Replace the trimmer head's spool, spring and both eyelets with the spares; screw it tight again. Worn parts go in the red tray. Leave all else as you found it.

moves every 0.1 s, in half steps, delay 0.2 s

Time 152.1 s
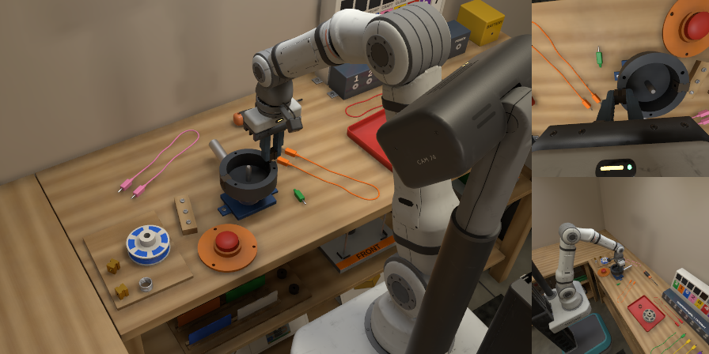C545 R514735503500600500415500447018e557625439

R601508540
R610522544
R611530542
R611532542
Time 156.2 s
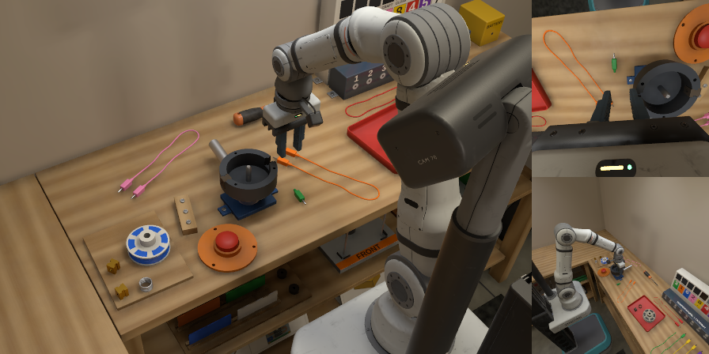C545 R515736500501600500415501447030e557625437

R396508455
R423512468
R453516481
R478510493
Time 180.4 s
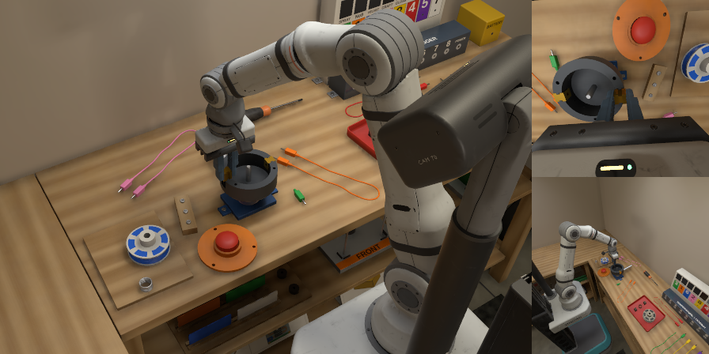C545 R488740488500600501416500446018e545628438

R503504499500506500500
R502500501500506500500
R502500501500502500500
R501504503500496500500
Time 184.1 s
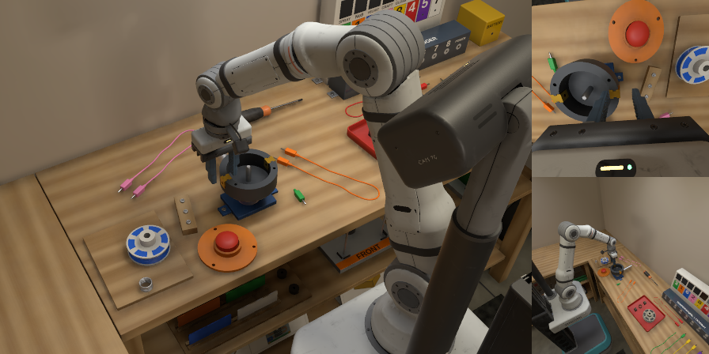C545 R485737483500600500415500447038e546627435

R435520409
R435528406500500500500
R435532406
R435534406
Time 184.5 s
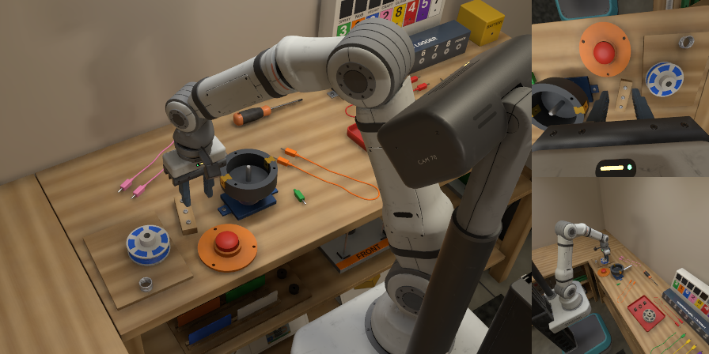C545 R472740464501600500415501447038e539628430

R435534406
R437534410
R442536418
R455540437
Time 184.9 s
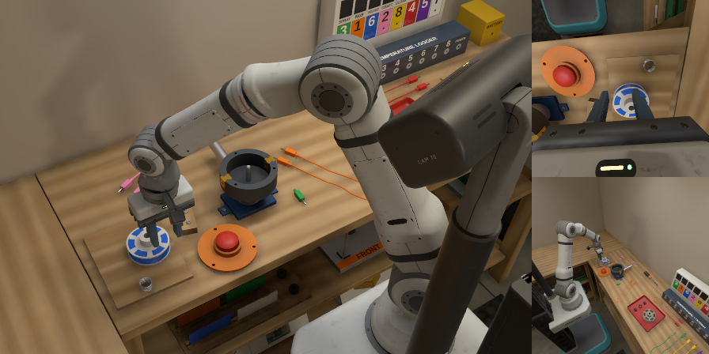C545 R458747444501600501415501447038e529632424

R470542458
R484534480
R496522492
R499510497
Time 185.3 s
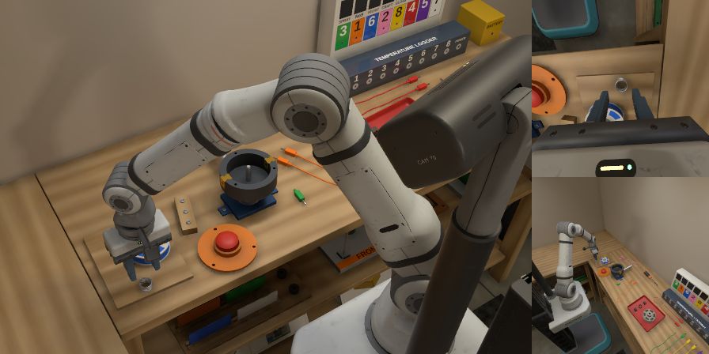C545 R451756434501600500415501447038e520637422

R500504500
hold
hold
R502506501
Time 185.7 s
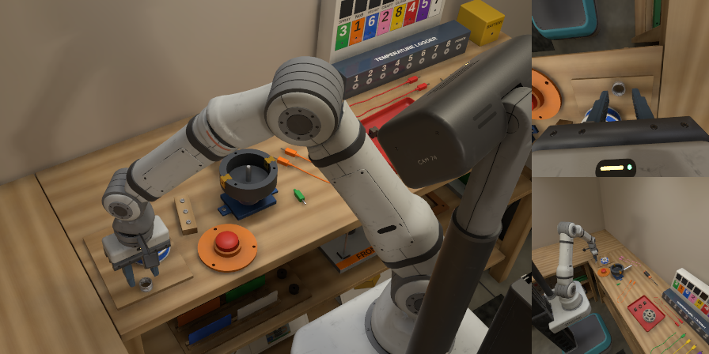C545 R451757434500600500415500447038e520637422

R504516501
R504528501
R504532501
R502526501
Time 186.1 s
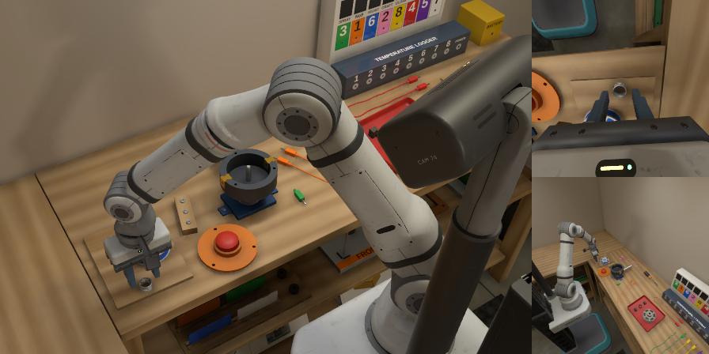C545 R451760434500600500415500447038e518638422

R500516500
hold
hold
R500500500500500500462
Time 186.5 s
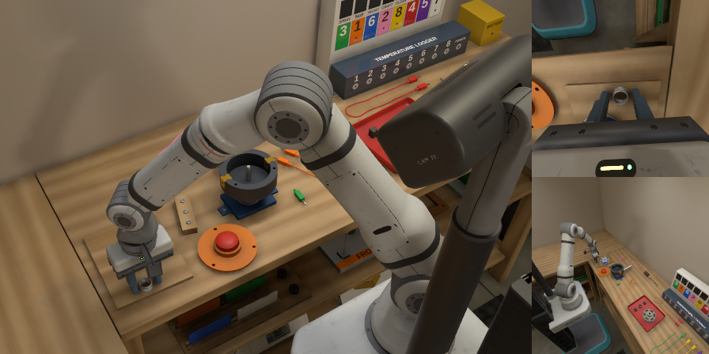C545 R452764435500600500415500447038e516640423

hold
hold
hold
hold
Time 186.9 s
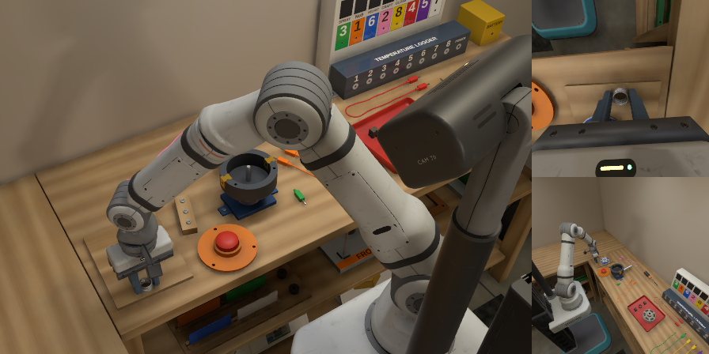C545 R452764435500600500415500447025e516640423

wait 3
R500488500
R500476500
R502458501
R504444505
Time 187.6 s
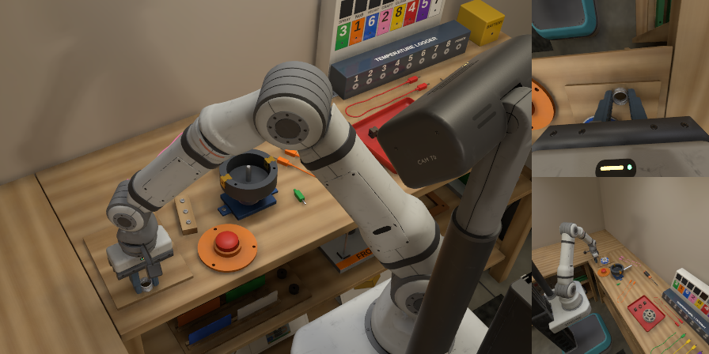C545 R451763435500600500415500447025e517639422

R515438517
R528442533
R546452557
R560460576
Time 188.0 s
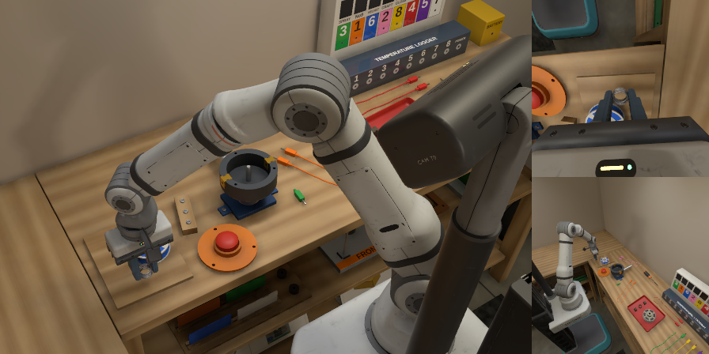C545 R454751437500600500415500447025e526634423

R570464587
R573464589
R575466590
R572466591
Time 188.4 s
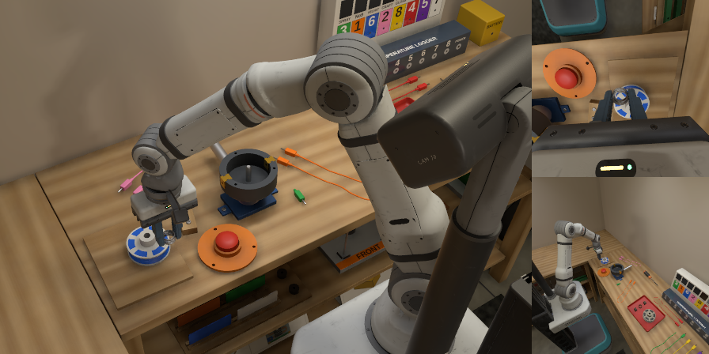C545 R466743453500600500415500447025e538628427

R573470592
R575476593
R577486594
R572496594
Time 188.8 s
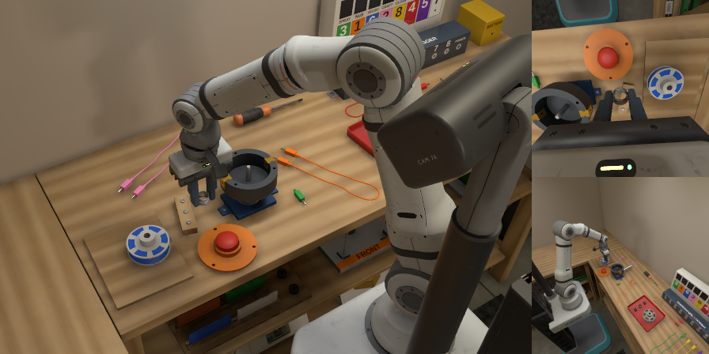C545 R482736472500600500415499447025e548626431

R565506584
R553512569
R533514544
R517514521
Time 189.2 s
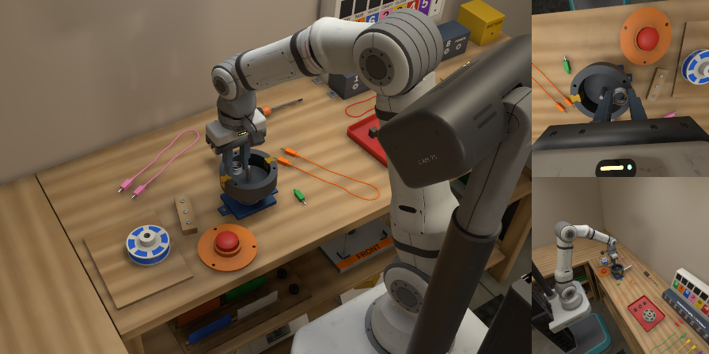C545 R497736491500600499415499447025e552626437

R506510506
hold
hold
R500498500
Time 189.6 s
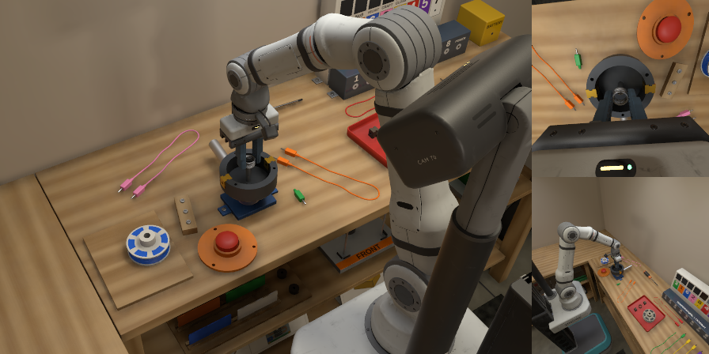C545 R500738495500600500415500447025e551627439

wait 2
R500504500
R500508500
R500520500
R500530500
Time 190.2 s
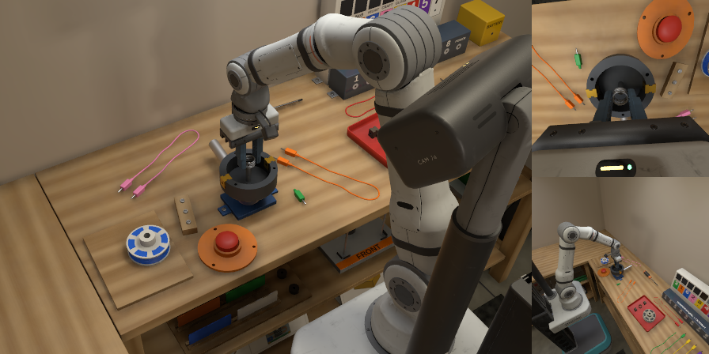C545 R500739495500600500415500447025e551627439

R500536500
R500536500
R500530500
R500522500
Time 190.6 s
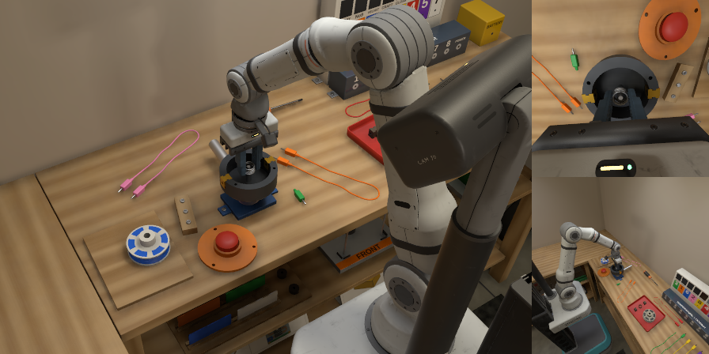C545 R500745495500600500415500447025e548628442

R500514500
R501510498500500500513
hold
R500502500
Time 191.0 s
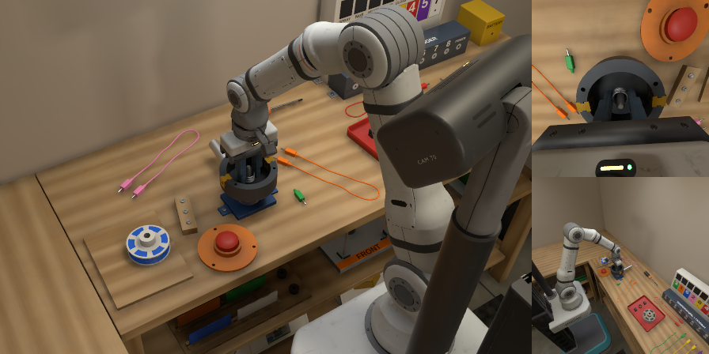C545 R500749495500600500415500447025e547630444

hold
hold
hold
R500488500
R500474500
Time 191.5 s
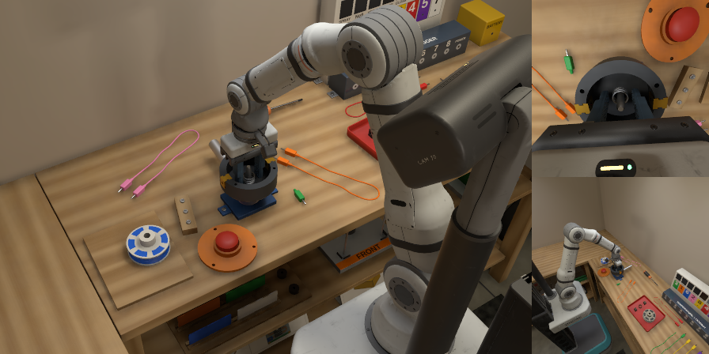C545 R500750495500600500415500447038e547630444

R498452499
R492438494500500500508
R473444480
R451460462
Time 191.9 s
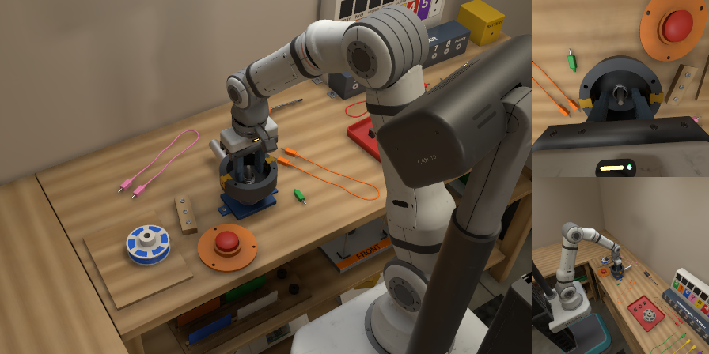C545 R499743495500600500415500447038e550627440

R424480445
R408496432
R402510428
R402522428
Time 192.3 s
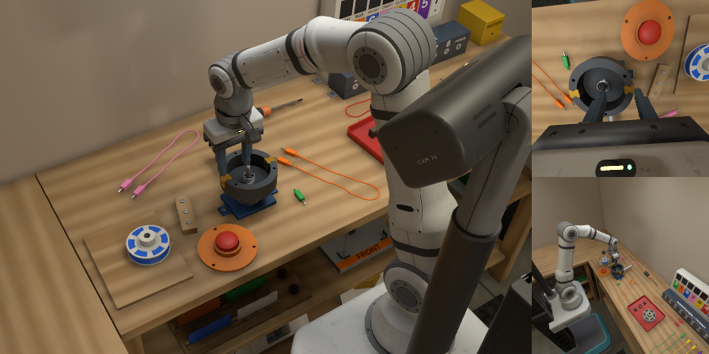C545 R487736486500600500415500447046e546627435

R403534429
R405544430
R408548432
R417546438
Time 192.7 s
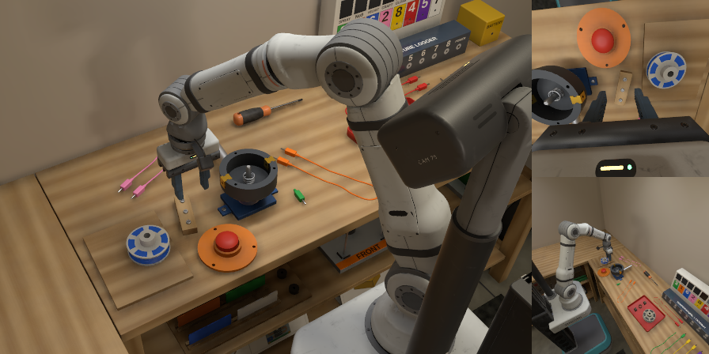C545 R467741471501600500415501447046e533632433

R436536452
R458524470
R480510487
hold
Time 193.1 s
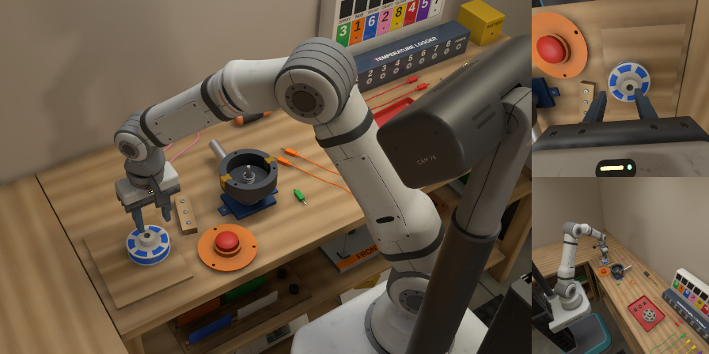C545 R451749459501600500415501447046e521638432

hold
hold
hold
R500508500
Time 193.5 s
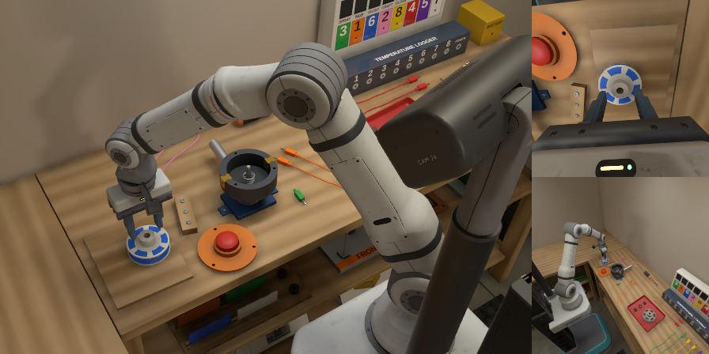C545 R450750458500600500415500447046e521638432

R502518501
R502528501499500502500
R502532501
R501526498
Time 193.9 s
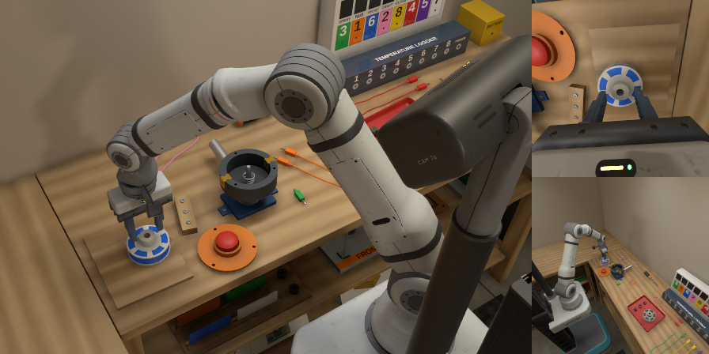C545 R450753458500600500415500447046e520639432

R501516498
R500506500
hold
hold
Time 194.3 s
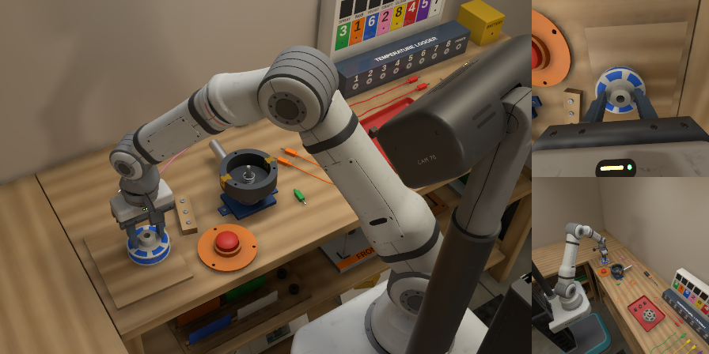C545 R450757458500600500415499447046e518641433

R500500500500500500460
R500500500500500500460
R500500500500500500460
R500498500500500500461
hold
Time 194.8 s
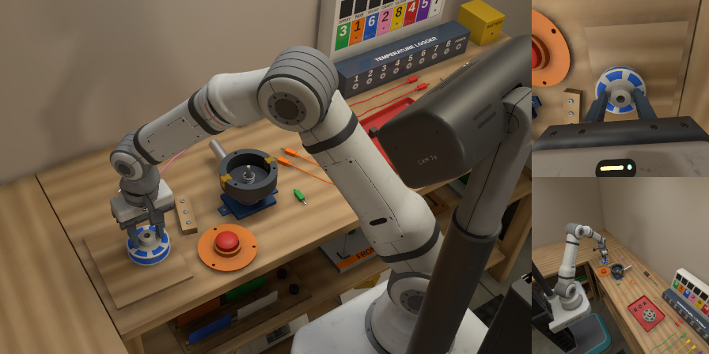C545 R450758458500600500415499447034e518641433

hold
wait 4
R500488500
R502474501
R508454506
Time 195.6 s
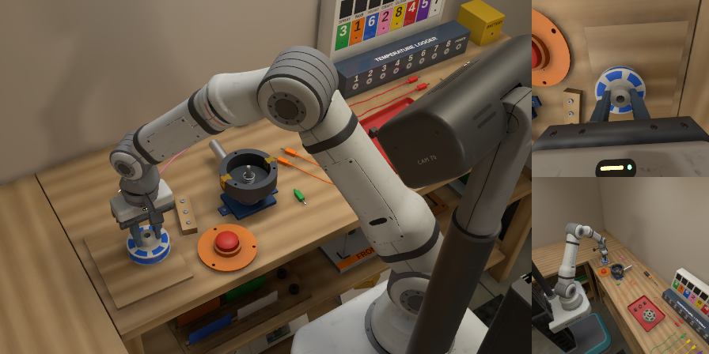C545 R450757458500600500415500447031e518641433

R520438513
R542430530
R566432546
R579432557
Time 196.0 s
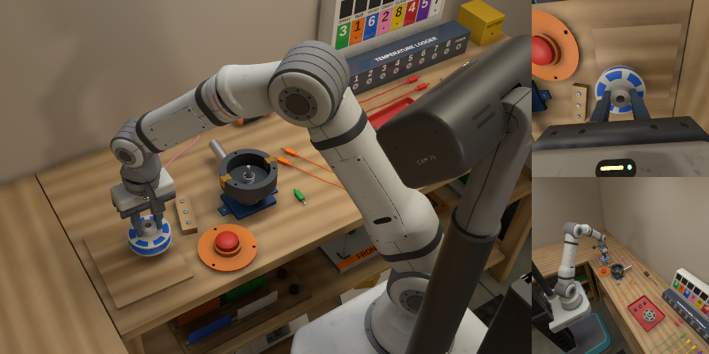C545 R453747460499600500415499447031e526635432

R586436562501502498500
R591444565
R592456568
R595472570
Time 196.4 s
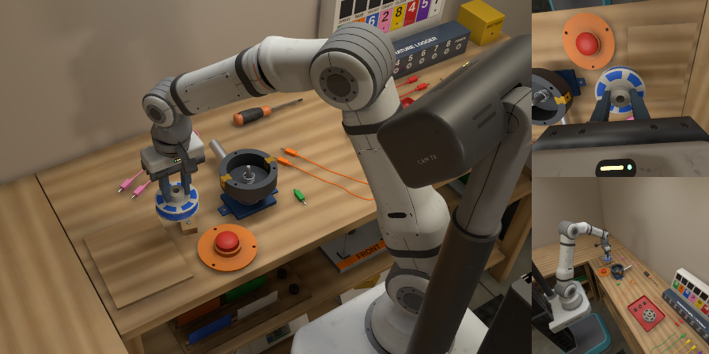C545 R469733472499600500415499448031e542628432

R598488572
R593500569
R580508560
R556512539
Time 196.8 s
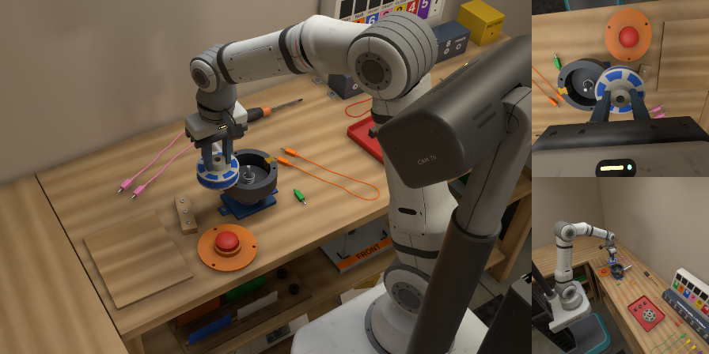C545 R490728487499600499415499448031e552625434

R531512523
R513506509
R503502502
hold
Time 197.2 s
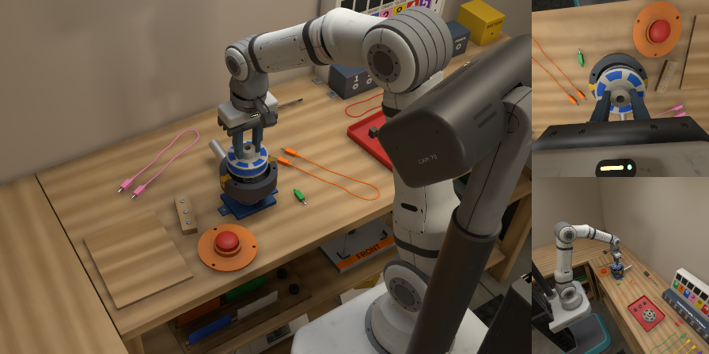C545 R500730495500600500415500448031e554625435

hold
R500504500
R500508500
R500518500
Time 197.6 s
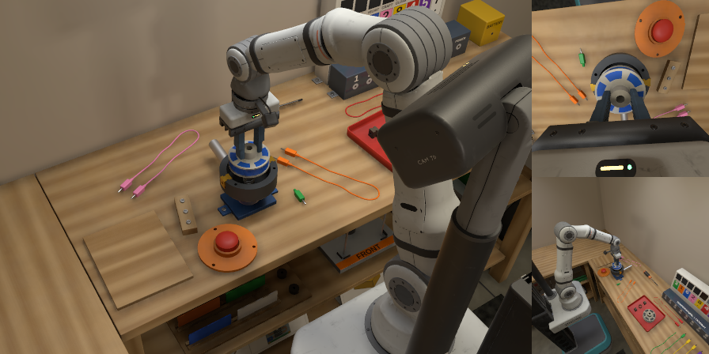C545 R500730495500600500415500448031e554625436

R497528501
R497534501
R500536500
R501530498
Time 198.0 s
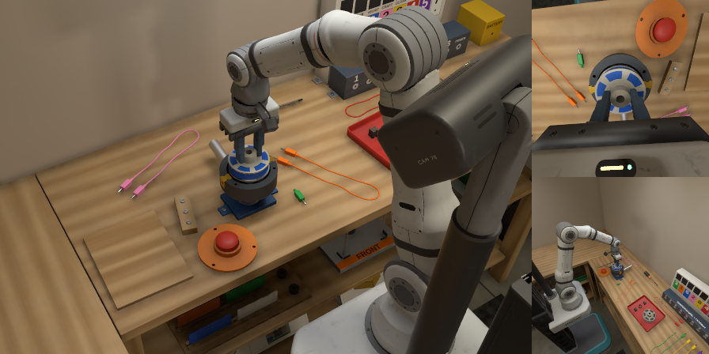C545 R500735495500600500415500448031e552626438

R500522500
R500514500
R500510500502500501513
hold
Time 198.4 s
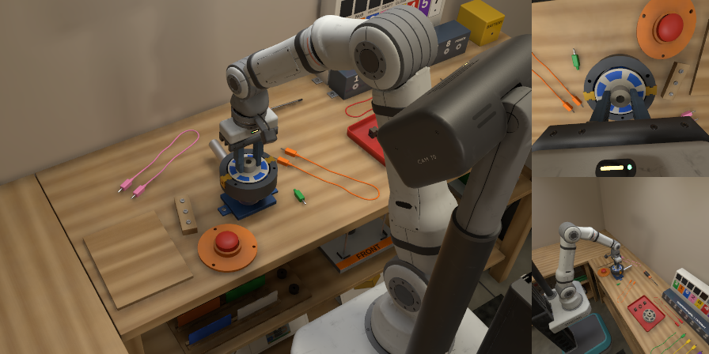C545 R500741495500600500415500448031e550627440

R501500498
hold
hold
hold
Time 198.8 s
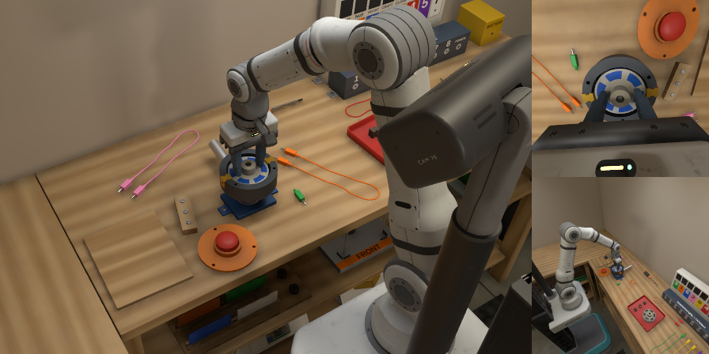C545 R500742495499600501415500448044e550627440

R500488500
R499476497498500499516
R497464483
R490460465
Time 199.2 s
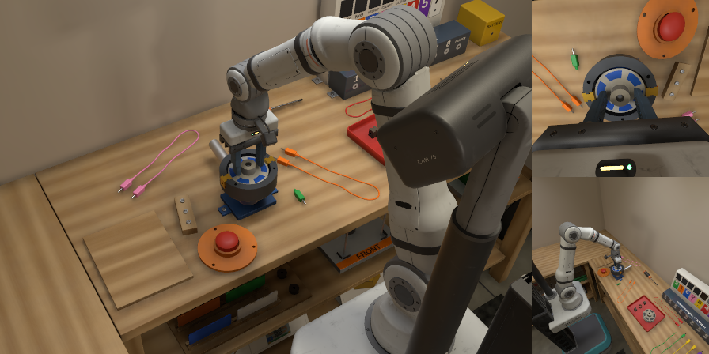C545 R500740495500600500415500448044e551627439

R480472432
R472494405
R470518394
R472538397
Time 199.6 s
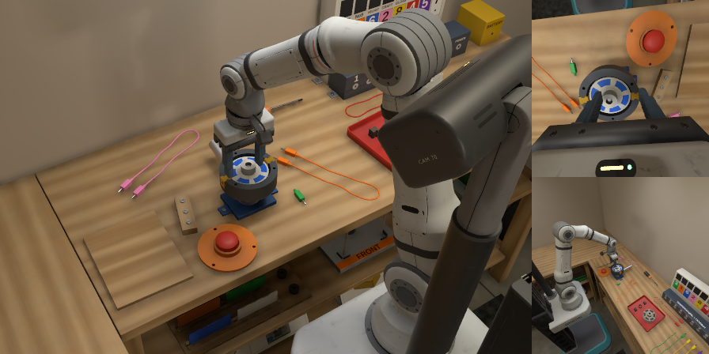C545 R496735482500600500415500448060e554624431

R478564418
R482580437
R488572461
R492550476
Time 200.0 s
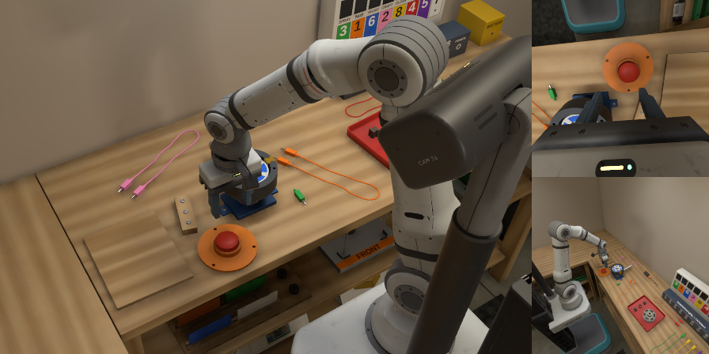C545 R491747464500600500415500448060e549625428

R499524487
hold
hold
hold
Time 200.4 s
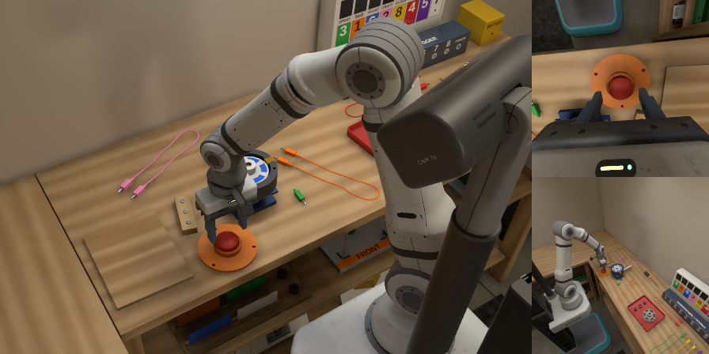C545 R490754460500600500415500448060e544626429

R499508502500502500500
R499518502
R500528500
R500532500
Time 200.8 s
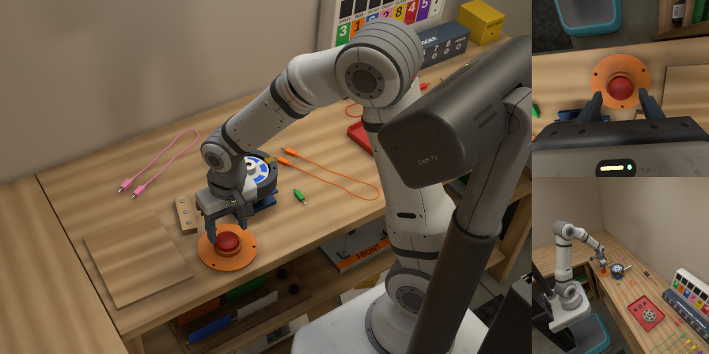C545 R490755460500600500414500448060e543627430

R500526500
R500516500
hold
hold
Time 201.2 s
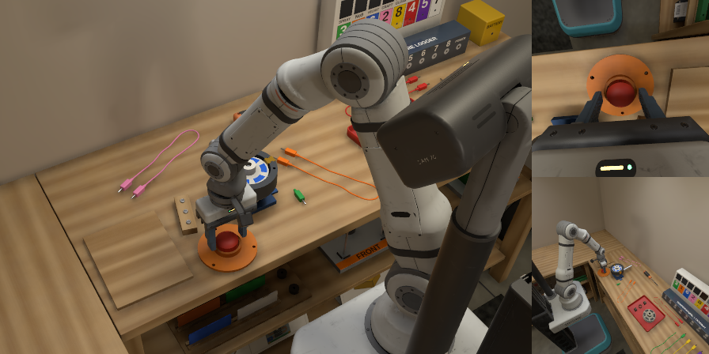C545 R490761461500600500414500448060e539629432

R500500500500500500460
R500500500500500500460
R500500500500500500460
R500500500500500500460
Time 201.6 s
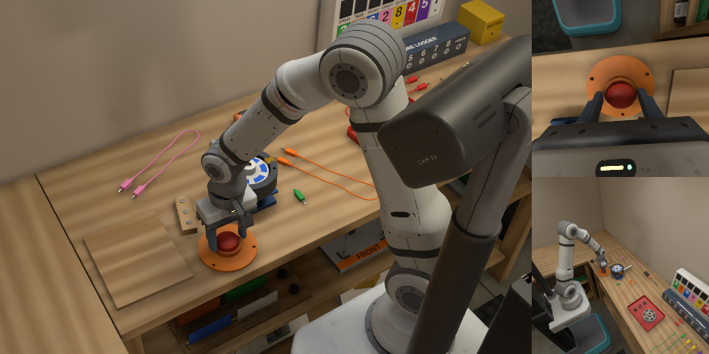C545 R490761460500600500414500448049e539629432

R500500500500500500490
R500500500500500500490
R500500500500500500490
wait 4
R500488500
R500472500
R502444501
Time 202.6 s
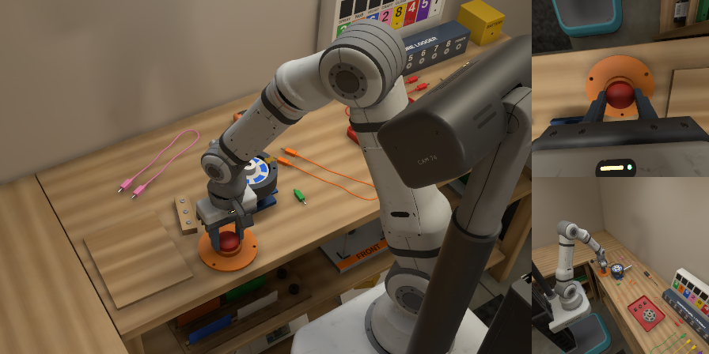C545 R490760460500600500414500448045e540629432

R502420501
R502398504
R502388511
R508402534
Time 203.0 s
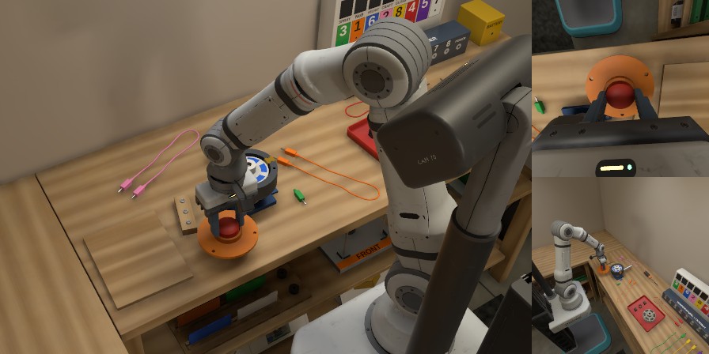C545 R490745461500600500414500448045e550624426

R518428560500498500500
R526462591
R531488612
R532504615
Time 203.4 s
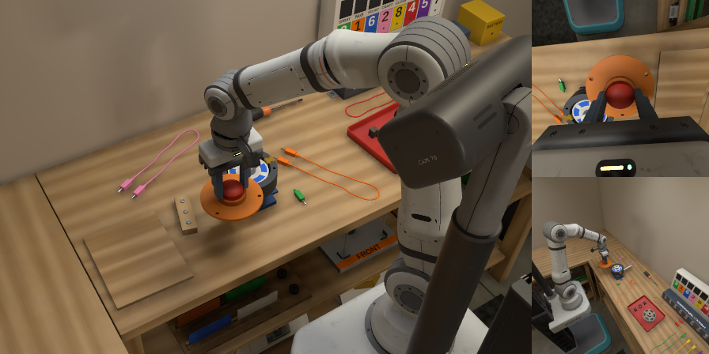C545 R494729473500600500415499448045e557622425

R529510601
R522512568
R512512537
R503506514
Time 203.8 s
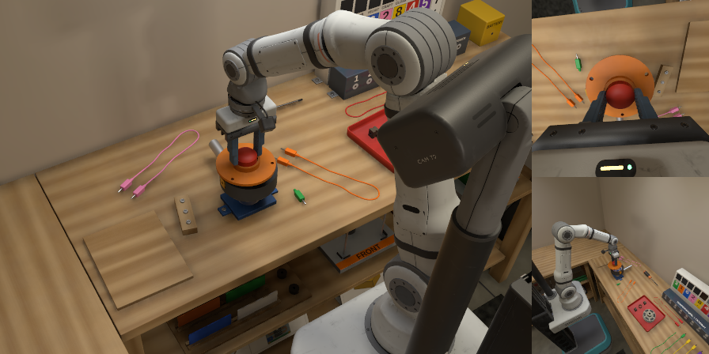C545 R499730493500600499415499448045e554625435

hold
R500500500
hold
hold
R500502500500498500500
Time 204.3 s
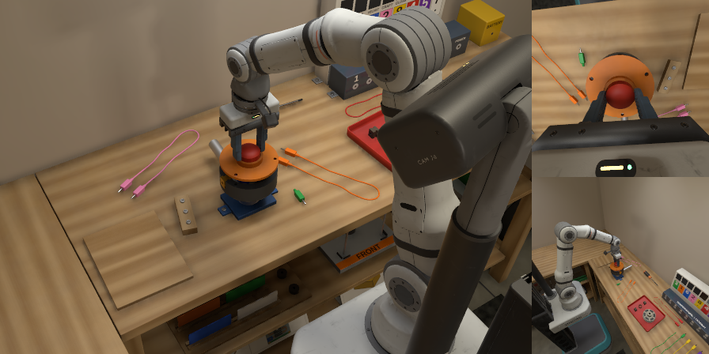C545 R500731495500600500415500448045e554625436

R500506500
R498512499
R498518499
R500518500
R501516498
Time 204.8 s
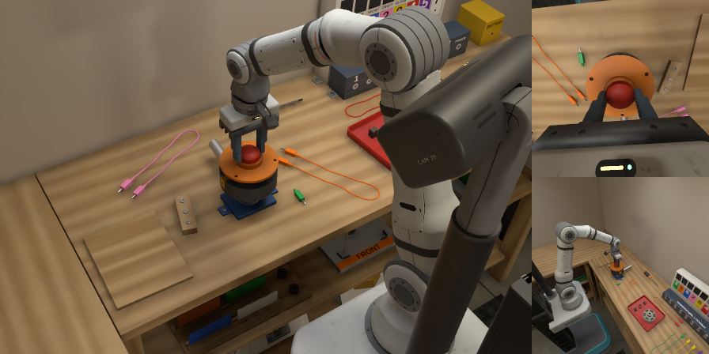C545 R500734495500600500415500447045e553626437

R501512498
R500510500500500500515
hold
hold
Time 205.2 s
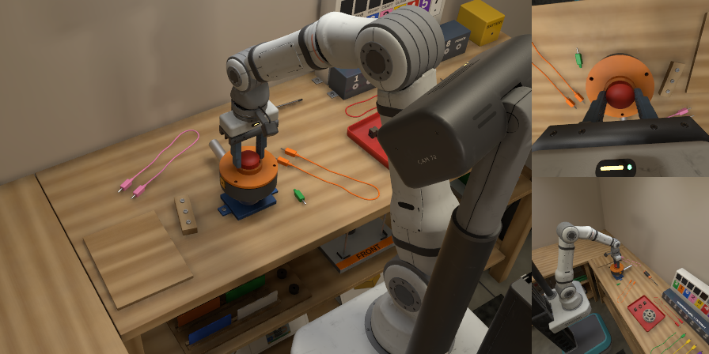C545 R500737495500600500415500447045e552626438

hold
hold
hold
R501490498
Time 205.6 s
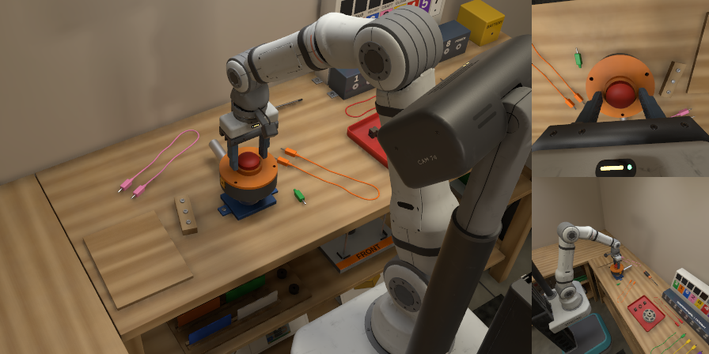C545 R500737495500600500415500447060e552626438

R498480499500498500460
R483470496500490500500
R464470493500480500500
R437486490501466498500
R415508487501452498500
